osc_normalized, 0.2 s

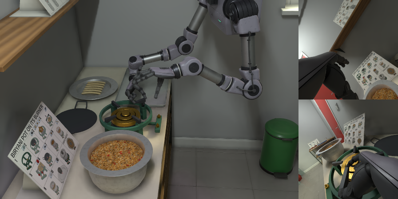R 486 -47 129, -42 75 -50, 89 44 -10, 42, tips 16 9 124, 24 86 126, 5 45 63, -12 43 56, -28 40 51. L 497 322 400, 65 17 -74, -76 20 -62, 96, tips 15 12 123, 26 -105 124, 5 -106 125, -16 -106 122, -40 -102 103. Base. Camera 670 1632 1122, -12 -85 -51, -99 16 -4

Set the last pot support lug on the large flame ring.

[0.000, 0.000, 0.000, 0.000, 0.000, 0.000, 0.46, 0.000, 0.000, 0.000, 0.000, 0.000, 0.000, 0.000, 0.000, 0.000, 0.000, 0.000, 0.000, 0.000, 0.000, 0.000, 0.000, 0.000, 0.000, 0.000, 0.000, 0.000, -1.00, 0.000, 0.000, 0.000, 0.000, 0.000, 0.000, 0.000, 0.000, 0.000, 0.000, 0.000, 0.000, 0.000, 0.000, 0.000, 0.000, 0.000, 0.000]
